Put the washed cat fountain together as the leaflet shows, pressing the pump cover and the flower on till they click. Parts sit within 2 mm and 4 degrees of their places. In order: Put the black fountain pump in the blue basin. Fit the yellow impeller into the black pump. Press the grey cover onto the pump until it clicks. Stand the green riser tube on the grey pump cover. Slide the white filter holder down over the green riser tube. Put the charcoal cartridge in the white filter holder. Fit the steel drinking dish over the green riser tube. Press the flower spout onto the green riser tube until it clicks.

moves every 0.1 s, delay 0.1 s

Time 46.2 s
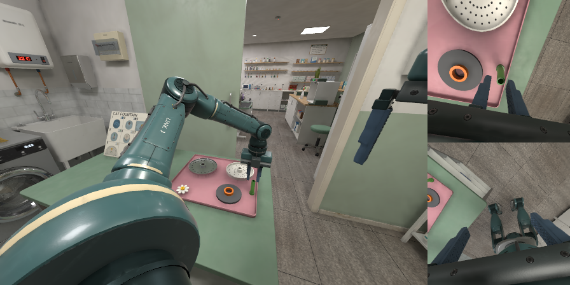C525 R558529285500600501559501419110e576487212 L540600373499600500595500469028e475515349 E554524

L501511499
L500512500
L500511500
L500507500
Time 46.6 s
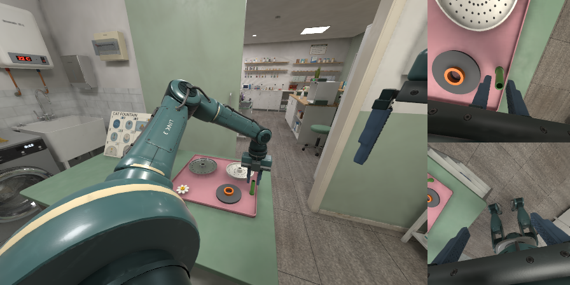C525 R558529285500600501559501419110e576487212 L540604373500600500595500469028e477517350 E554524

hold
hold
L500500500500500500482
hold
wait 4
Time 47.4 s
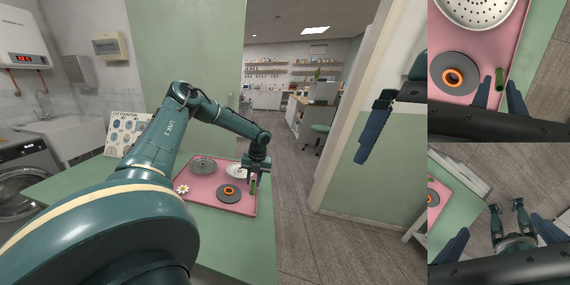C525 R558529285500600501559501419110e576487212 L540605373499600500595501469023e477517350 E554524

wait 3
L500500500500500500494
hold
hold
L498487501
L493473502
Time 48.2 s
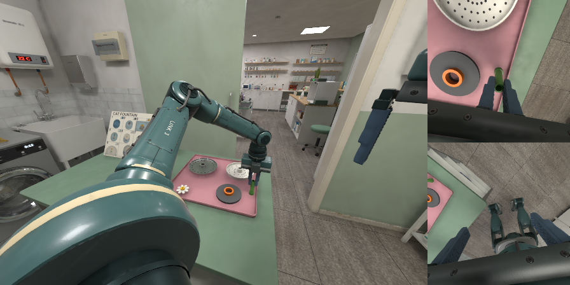C525 R558529285500600501559501419110e576487212 L540605373499600500595501469015e476516350 E554524

L479468504
L463472507
L453480510
L448487511
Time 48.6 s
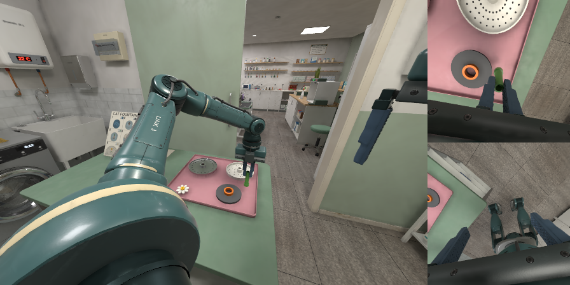C525 R558529285500600501559501419110e576487212 L528592375500600500595500469015e460513348 E554524

L447492511
L446494511
L446496511e452521491
L448496511e455529490
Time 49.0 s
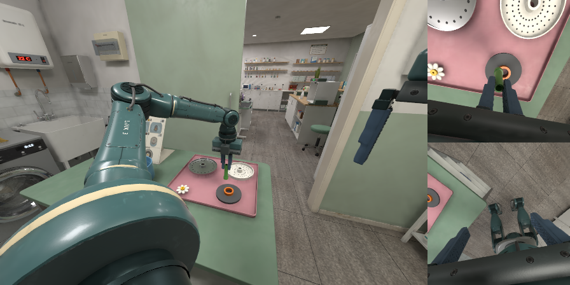C525 R558529285500600501559501419110e576487212 L505588380500600500595500469015e437521345 E554524

L452496510e463522488
L457497509e473505485
L455495509500500501500e478490481
L450494511e480483478
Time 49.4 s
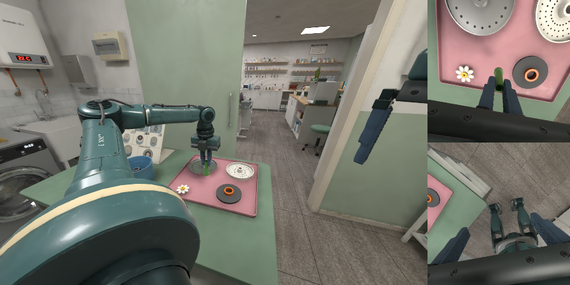C525 R558529285500600501559501419110e576487212 L486587384501600500595499469015e424525339 E554524

L446494512
L445495512
L447494511
L447494512
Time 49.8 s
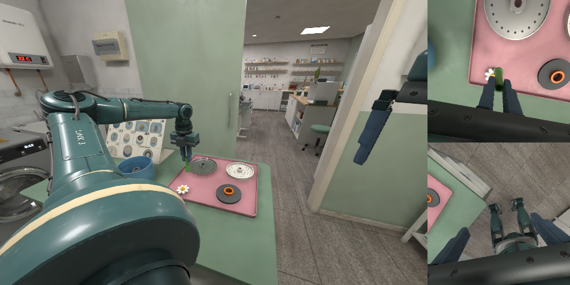C525 R558529285500600501559501419110e576487212 L462584389501600500595499470015e417519330 E554524

L446494512500500501500
L447495511
L448495511
L447495512
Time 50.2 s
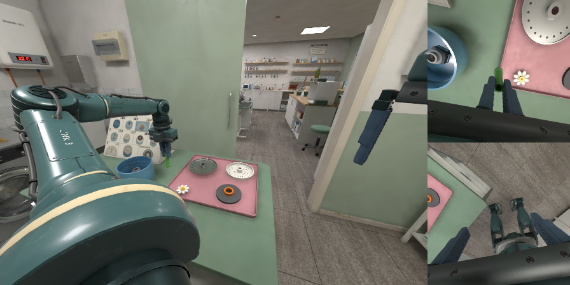C525 R558529285500600501559501419110e576487212 L439582394501600500595499470015e413518325 E554524

L447496512
L447498511
L449501511
L449505510
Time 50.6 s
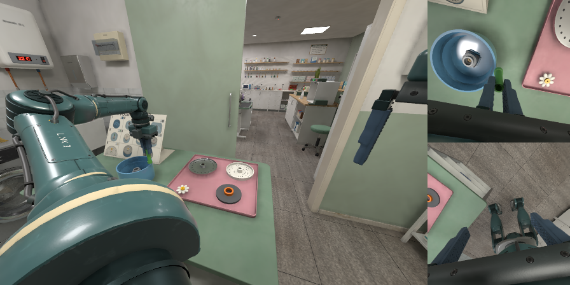C525 R558529285500600501559501419110e576487212 L416581399501600500595499470015e412522326 E554524

L460511508
L475516506
L489515503
L496508501
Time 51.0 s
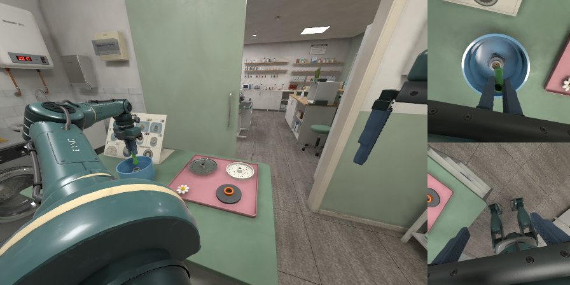C525 R558529285500600501559501419110e576487212 L401586402501600500595499470015e412527329 E554524

hold
L500500500500500501500
L501500500
hold
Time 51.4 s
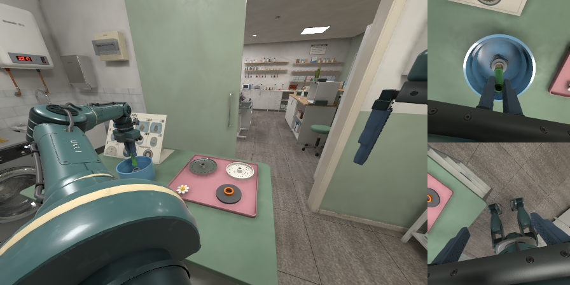C525 R558529285500600501559501419110e576487212 L400587402500600500595500470015e412527329 E554524

hold
hold
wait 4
L500508499
L500515499
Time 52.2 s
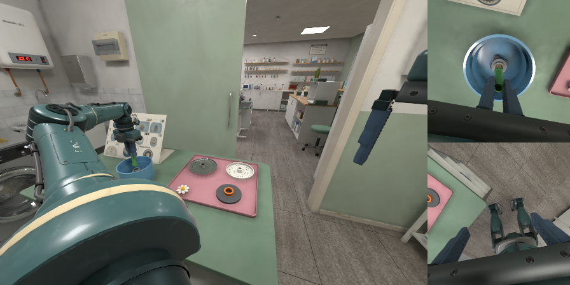C525 R558529285500600501559501419110e576487212 L400588402499600500595501470015e412528329 E554524

L501515500
L501511501
L500506500
hold
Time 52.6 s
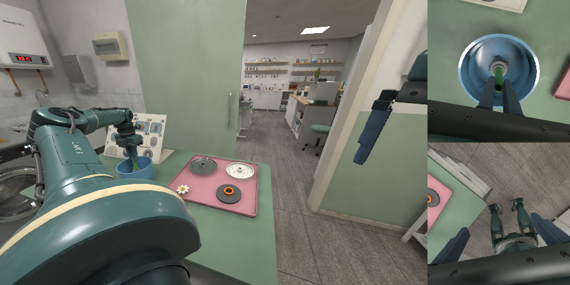C525 R558529285500600501559501419110e576487212 L401593402500600500595500470015e412529329 E554524

hold
hold
L500505500
L500509500
L500508500
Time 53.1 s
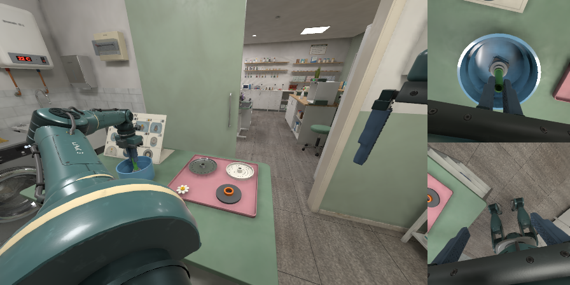C525 R558529285500600501559501419110e576487212 L401595402500600500595500470015e412530329 E554524

hold
hold
hold
L500501500500501500510
L500500500
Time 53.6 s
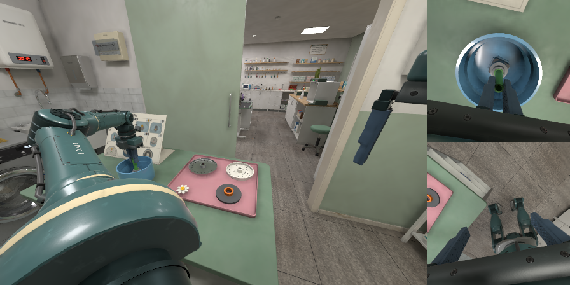C525 R558529285500600501559501419110e576487212 L401596402500600500595500469015e411530329 E554524

L500500500500500500500
hold
L500499500
L500498500500500500520
L500491500
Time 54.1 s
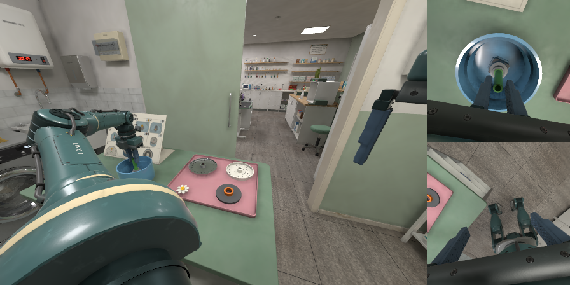C525 R558529285500600501559501419110e576487212 L401595402500600500595500469029e411530329 E554524

L500484500
L500482500
L500485500
L500492500
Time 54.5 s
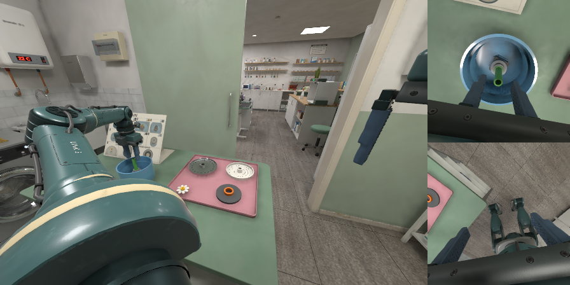C525 R558529285500600501559501419110e576487212 L401589402500600500595500469045e412528329 E554524

hold
hold
L500500500
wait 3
L513500501500500500494e503494502
L528500502e503493500
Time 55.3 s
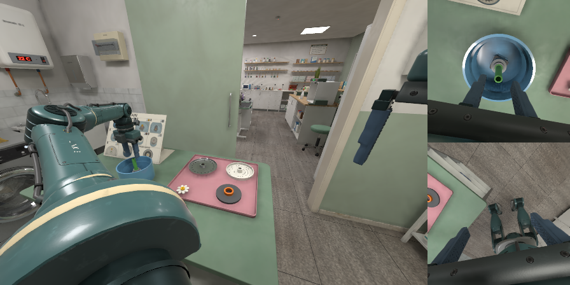C525 R558529285500600501559501419110e576487212 L401588402500600500595500469045e412527329 E554524

L540501503e504494502
L547502504
L551503503
L552504503
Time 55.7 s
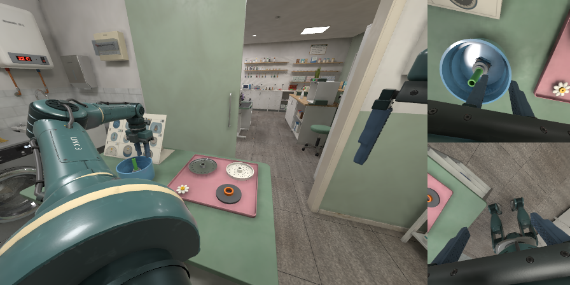C525 R558529285500600501559501419110e576487212 L419588404499600500595501469039e414525330 E554524

L552505504
L552506504
L552507503500500499500
L551508503
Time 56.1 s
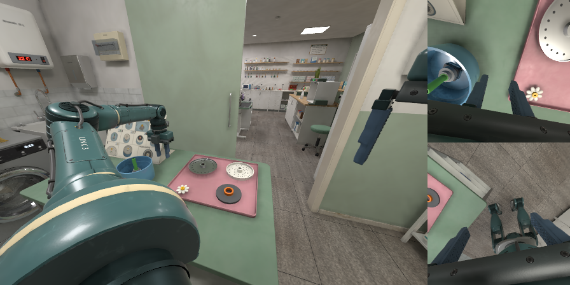C525 R558529285500600501559501419110e576487212 L442590405499600500595501469039e418529336 E554524

L551509503
L551510504
L550510504
L548510503
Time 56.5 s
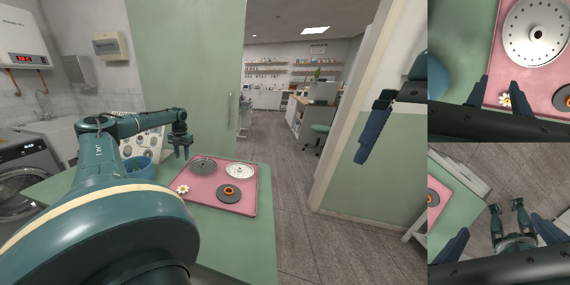C525 R558529285500600501559501419110e576487212 L464594407499600500595501469039e426546345 E554524

L550510503e540559519
L552509504e546539517
L552508504500500500500
L552509503
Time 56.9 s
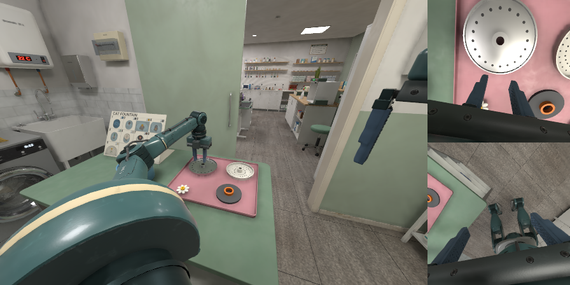C525 R558529285500600501559501419110e576487212 L486598408500600500595500469039e445565352 E554524

L552509503
L551509503
L551510503
L550511503
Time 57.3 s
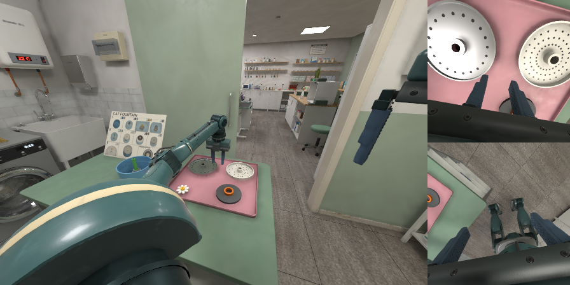C525 R558529285500600501559501419110e576487212 L508602410500600499595500470039e466569355 E554524

L549512503
L546514503
L534516502
L521517501501501500500
